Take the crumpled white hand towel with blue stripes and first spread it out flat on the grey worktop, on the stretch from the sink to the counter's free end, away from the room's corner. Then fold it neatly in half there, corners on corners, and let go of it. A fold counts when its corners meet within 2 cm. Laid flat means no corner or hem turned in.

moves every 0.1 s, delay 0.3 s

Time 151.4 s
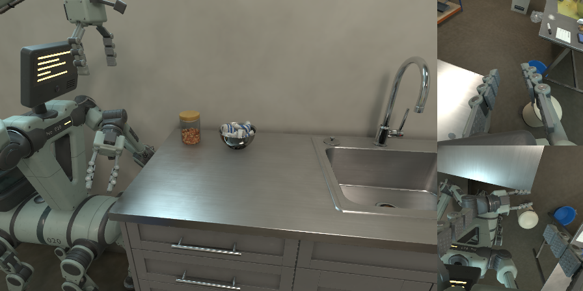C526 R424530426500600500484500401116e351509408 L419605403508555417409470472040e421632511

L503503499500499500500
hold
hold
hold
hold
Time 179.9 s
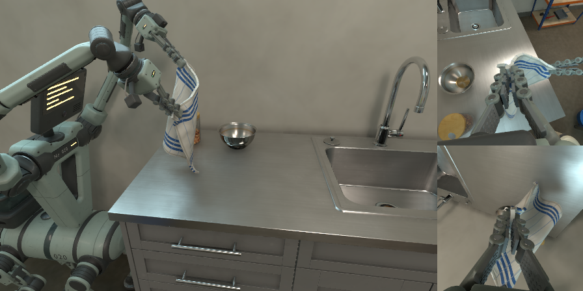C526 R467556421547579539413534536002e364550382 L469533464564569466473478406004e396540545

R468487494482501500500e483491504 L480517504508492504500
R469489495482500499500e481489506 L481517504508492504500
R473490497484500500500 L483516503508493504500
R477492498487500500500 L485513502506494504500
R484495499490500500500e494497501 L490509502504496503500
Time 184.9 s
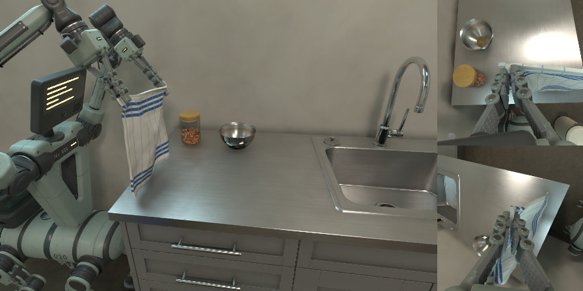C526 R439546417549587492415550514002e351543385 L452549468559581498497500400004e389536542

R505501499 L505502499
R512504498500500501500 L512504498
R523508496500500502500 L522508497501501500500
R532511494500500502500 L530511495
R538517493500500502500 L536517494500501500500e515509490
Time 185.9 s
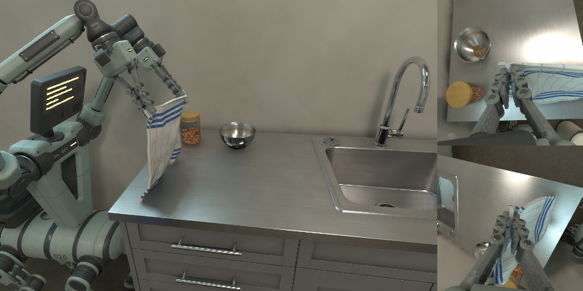C526 R457554413544589492412545515002e365545389 L469557465559581497495500400004e397541537

R532541495500499504500 L530540496500503499500
R531543495501500504500 L529541496500502499500
R530544495501500503500 L527542496500502499500
R528543496500500503500 L525541496500503499500e515516499
R527542496500500504500 L524540497
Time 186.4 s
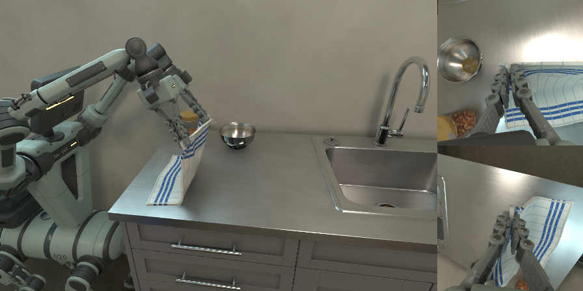C526 R480578410536593494408536515002e383555393 L490580462560580494490500401004e411552536

R526540495501500504500 L523538496500502499500
R524536495501500503500 L523534496500502499500
R522531496500500502500 L521529496500502499500
R520524497500500502500 L519523497e509513492
R519519497 L517519498500501500500
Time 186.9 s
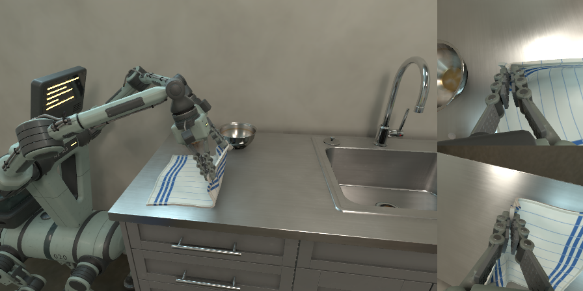C526 R495602407529596496406529516002e398568398 L504603460560579491486500401004e419562534

R516516497 L514515498
R513513498499500501500 L512512498500501499500
R510508498 L509507498
R506505500 L505505500
R502502500 L502502500
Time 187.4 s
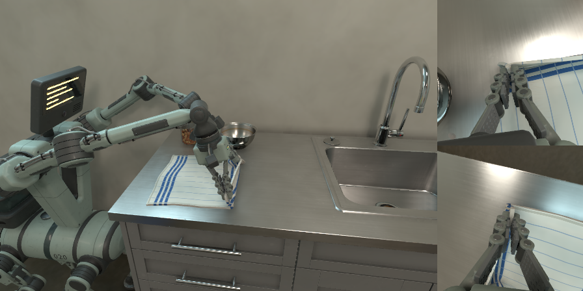C526 R505614405526596496405527516002e408579410 L514614458560579490484500401004e424569531

hold
R500500500
hold
hold
R500500500
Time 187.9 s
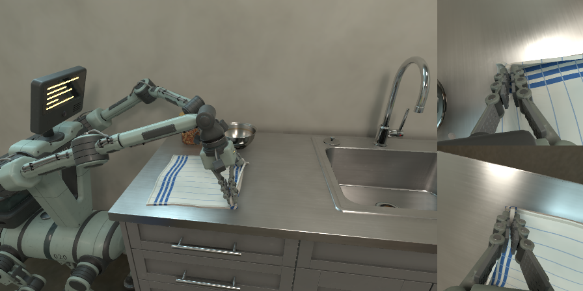C526 R508616405526597495405526516002e411582415 L516616458561579490484500401004e424571530

R501499500500500499511 L500500499500500500510
R502498499500500497500
R502497498499500496525 L500499500501500500524
R503496499499500495500 L499498500
R503494500499500494533 L499496500500501500524
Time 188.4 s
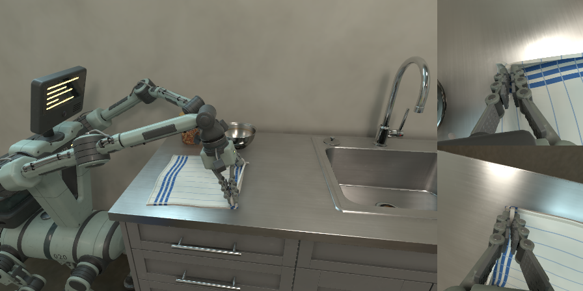C526 R508615405527596495405527516002e410581412 L516616458561579490484499401004e424571530

R501489500500500494500 L496491500
R500485501500500494500 L494486502
R497481501499500494500 L491479502500499501500
R494478500499500495500 L488475503499497501500e491485501
R487479501500500497500e483482488 L482477504498493502500
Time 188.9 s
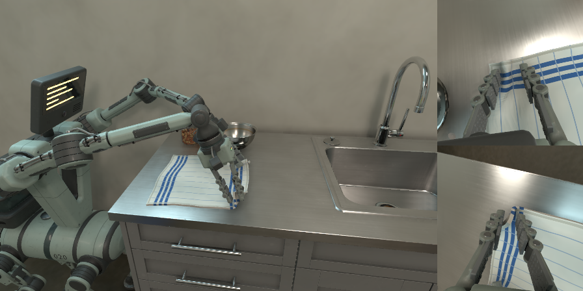C526 R509611405537593494409537515035e404574402 L515613458561579490483500401036e424569530

R480484503e480482486 L477482506497488503500
R473490503500500502500 L473489509495481505500
R467495503501500505500 L469494511493475507500
R462499503502500508500 L466498512493472508500
R460501504502500509500 L463500511492470509500e489486497
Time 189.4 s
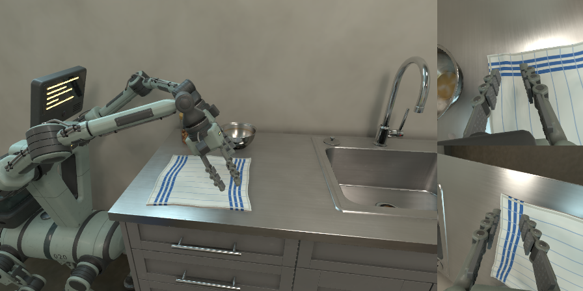C526 R502601406543590493411543515035e393565394 L505602461559581495498495400036e418561531

R460501505501500509500 L463501512492470509500e489487498
R459501505501499509500 L463501512492470509500e491490501
R460501504502499509500 L463502512492469509500e492492503
R460501504502500509500 L463502512492469509500e493492506
R459501504502500509500 L463501512491469509500e493492509
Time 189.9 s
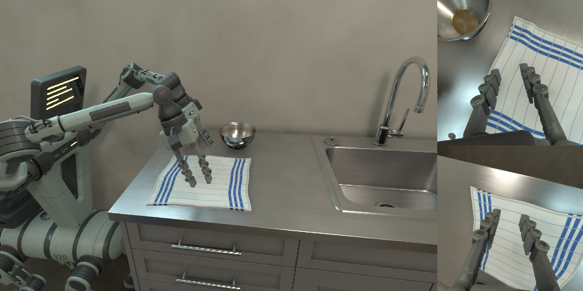C526 R483601408531595494407532516035e384561387 L488600466546588510547485413036e413555531

R460501504502500509500 L464500512491469509497e493493511
R465501504501500508500 L467501510493473509500e494494512
R471501503501500507500 L472501508494477508500
R479500502501500506500 L481501506495483505500
R487501502501500504500 L488501503497490503500
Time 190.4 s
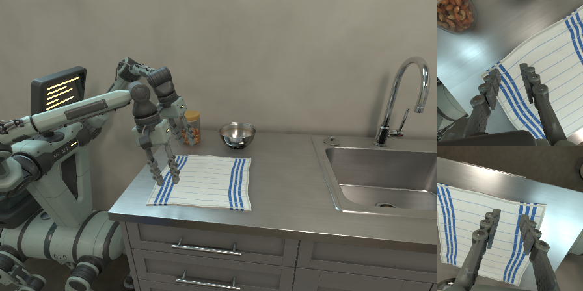C526 R459601410516599497403516516035e372559378 L465601474521597515591486462036e408549537

R493501501 L494500502499495502500
R498500500
hold
hold
hold
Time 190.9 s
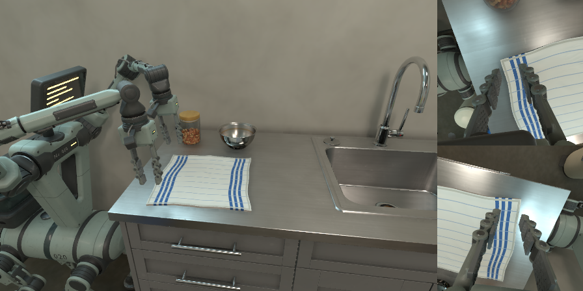C526 R450602411509600499402509516035e369559376 L457601476511599513598491484033e406548541

hold
R500505500500500501500 L501505499500500501500
R501511499500499503497 L502511499500499502500
R502518498500498504500e505504500 L502518499500498504500
R502523498501498504500e506505499 L502522499501498505500
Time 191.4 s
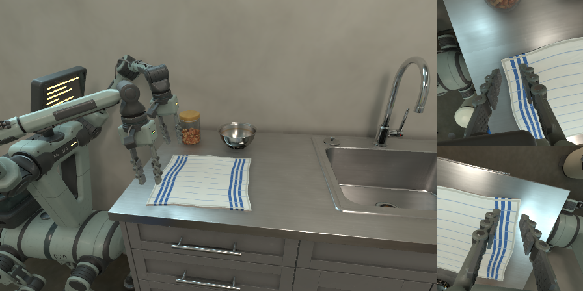C526 R450602411509600499402509516035e370559376 L457601476511599513598491484033e407548541

R501525498501498504500 L502524499501498504500
R500524498501498504500 L502524499500498503500
R500519499 L501519500500499502500
R500513500 L501512500e502502499
R500507500 L500507500e499500499
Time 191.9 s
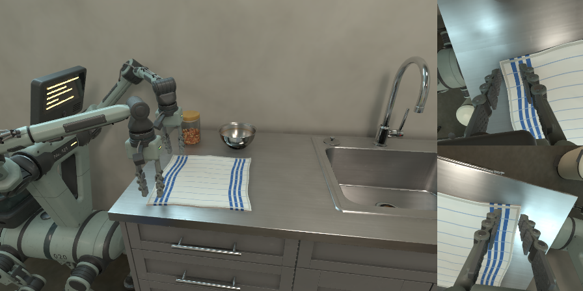C526 R451614410500600500401500513032e373563375 L458614475502599514599499488033e412553539

R500505500 L500505500
hold
hold
R502504500500500501490 L502504499500500501490
R504504499500500501490 L504503499500500501490
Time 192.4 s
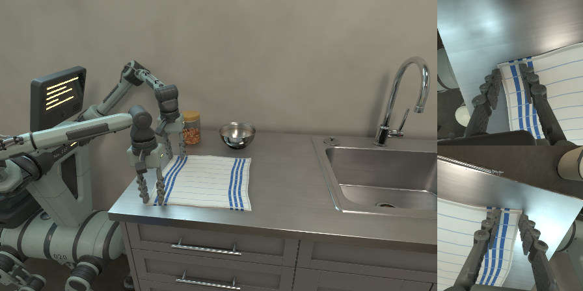C526 R451618410501600500401501512032e374564374 L458617475502599514599499488033e413554539

R505504499500500501490 L505503499500500500490
R506504499 L506503499
R506504499500500500490 L506504499501500500490
R505504499500500500490 L506504500501500500490
R505504499500500500490 L505504500500501500490
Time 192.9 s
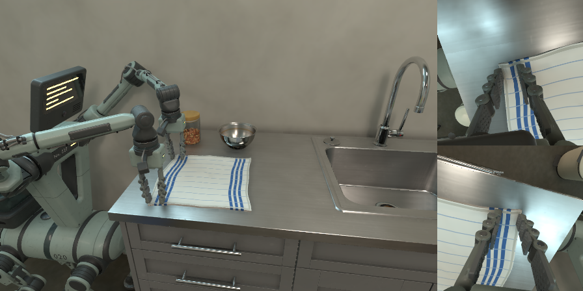C526 R452618410500600500401500512022e375564375 L460617475502599513599499488023e413555538

R504505499500500500492 L505504500500500500490
R502504499500500500494 L503504500500500500492
L502504500501500500493
hold
L501504500500500501493
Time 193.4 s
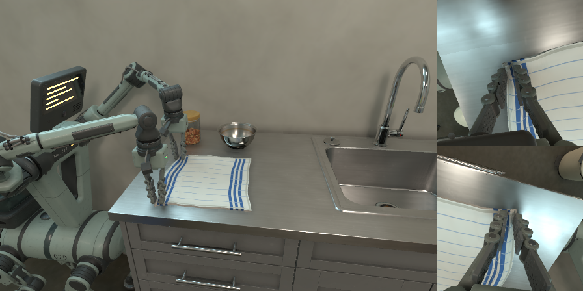C526 R454618410501600500401500512013e376565375 L462617475502599513599499488013e414556538

R501504500499500501495 L500504501500500501495
hold
R500505499500500501500 L501504501
hold
R500505499500500501490
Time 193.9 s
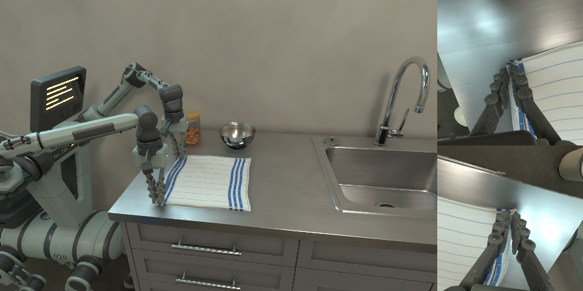C526 R454618410500600500401500512005e377564376 L462617475502599513599500488006e414556538

hold
hold
hold
hold
R502500500500500500500 L502500500
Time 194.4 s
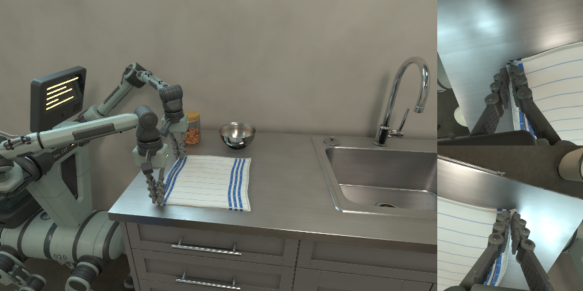C526 R454618410500600500401500512004e377565376 L462617475502599513599500488005e414556538

R504495499 L504495500500500500500
R506486499500500499500 L506487500499500498490
R508476500499500497500e501490509 L508477499499500497500
R513470499499500496500e503488513 L512471499498501496500
R520468497499500495500e507490516 L519469498497501495500
R528470497498500493500e510493518 L526471497496500494500
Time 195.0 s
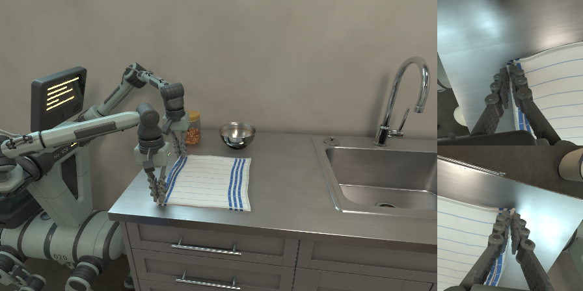C526 R456613409501600500401501512004e377563378 L464613475504599513599498488005e413555537

R533473496498500491500e513495519 L532474496496500492500
R539480496498500490500e515499519 L538480495495501490500
R543487495498499489500e518503519 L541487494495501490500
R544496495498499490500e520507518 L542497495495500490500
R544505495498500491500e521511518 L542505494495500491500
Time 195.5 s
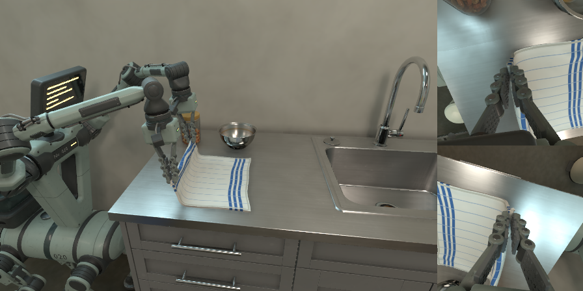C526 R471597408513599498402514512004e385559389 L478597473515599506598486487004e413555530

R543513495498500491500 L541513495496500492500
R540519495499500493500 L538519495497500493500
R534522495499500495500 L533521495498501495500
R529523496499500496500 L528522495498501496500
R524523497499500496500 L523522496
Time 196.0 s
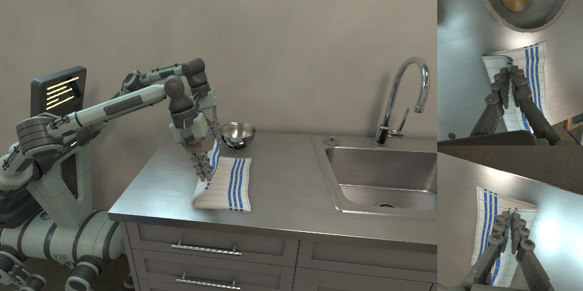C526 R492597405527596495405528511004e395564398 L498598470528596498595472489004e418562524

R519522498 L518521498499500498500
R513520498 L513519498
R510517499 L509517498
R507512499 L507512498
R505508500500500499510 L505508499500500499510
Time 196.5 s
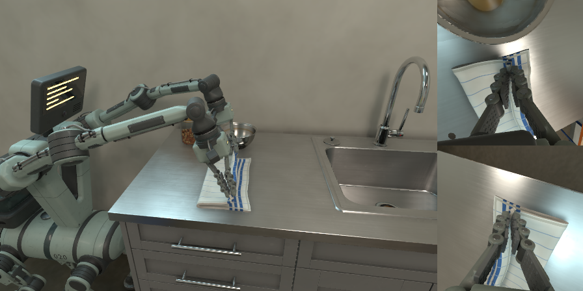C526 R507610403533594494406534510004e405574405 L513609468533594494594467489004e424574517

R504503500500500499505 L504503500500500499505
R504500499500500498519 L504500500500500498519
R505499499500500498500 L504498499500500498500
R505497499500500497532 L505496499500500497530
R505495500499500497500 L505496499499500497500
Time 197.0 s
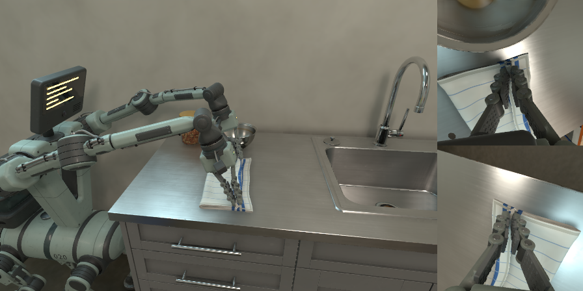C526 R511615403534594494407535510004e407579406 L517615468534594494593465489004e425578515

R504493500499500497530 L505493500499500496526e497492503
R502489501499500496500 L502489500499500496500e496487507
R500484500499500495507 L499483500499500495500e496484512
R495477500499500494500 L495477501499500494500
R490473503499500494500 L490473501499500495503
